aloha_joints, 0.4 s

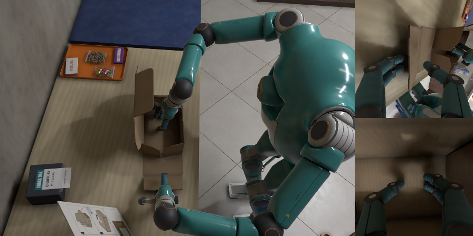R joints 79 34 -65 96 -131 90 -16, 533 -54 22, 35 -7 -93, -1 -100 7, 40, tips 0 -29 146, 12 28 147, -12 28 147. L joints 47 46 -12 75 -86 90 -77, 522 233 39, -1 -72 -69, -2 -69 72, 40, tips 0 29 145, 12 -28 147, -12 -28 146. Torso joints 451. Base. Camera 552 753 1171, -7 -58 -81, -100 5 4
[0.817, 0.809, -0.211, 1.313, -1.500, 1.564, -1.336, 0.32, 0.000, 0.029, 0.145, 0.012, -0.028, 0.147, -0.012, -0.028, 0.146, 1.377, 0.598, -1.137, 1.668, -2.282, 1.565, -0.272, 0.31, 0.000, -0.029, 0.146, 0.012, 0.028, 0.147, -0.012, 0.028, 0.147, 0.451, 0.000, 0.000, 0.000]

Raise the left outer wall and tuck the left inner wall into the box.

[0.826, 0.804, -0.211, 1.295, -1.496, 1.565, -1.345, 0.32, 0.000, 0.030, 0.145, 0.012, -0.029, 0.147, -0.012, -0.029, 0.147, 1.362, 0.599, -1.150, 1.654, -2.294, 1.542, -0.281, 0.42, 0.000, -0.036, 0.147, 0.012, 0.028, 0.147, -0.012, 0.040, 0.150, 0.450, 0.000, 0.000, 0.000]
